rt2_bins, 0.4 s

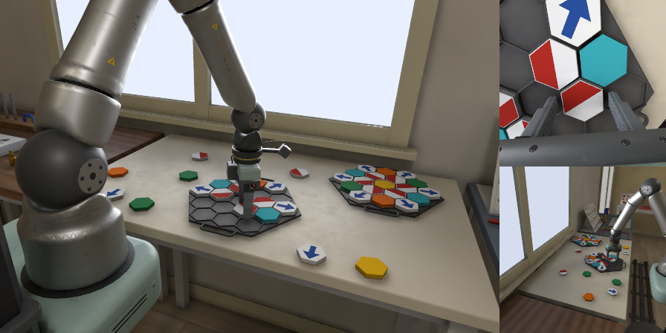R 410 -135 867, 0 0 -100, -87 -50 0, 68. Base. Camera -302 -412 1295, 86 33 -39, 37 -93 3

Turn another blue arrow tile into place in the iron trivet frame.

0 125 122 149 128 128 147 98 128 128 128
